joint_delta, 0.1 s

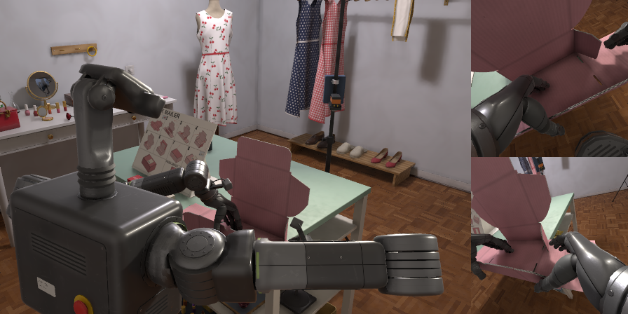R joints 110 66 -140 118 142 16 10, 476 -183 850, 14 81 -57, 99 -16 1, 93, tips 15 -7 124, 21 101 125, 4 101 125, -12 101 122, -28 100 105. L joints 64 24 -61 101 50 -84 60, 494 12 833, -25 -22 -94, -96 16 21, 96, tips 15 7 124, 21 -104 125, 4 -104 126, -13 -105 122, -28 -102 103. Torso joints 228. Base. Camera -402 -549 1516, 80 47 -37, 51 -86 0

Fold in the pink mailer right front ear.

R476443533447509497529500t500500500i500499500m500501500r500500500l500502499 L495498497480514501493501t500500500i500500500m499497500r497498499l499498500 B500500500
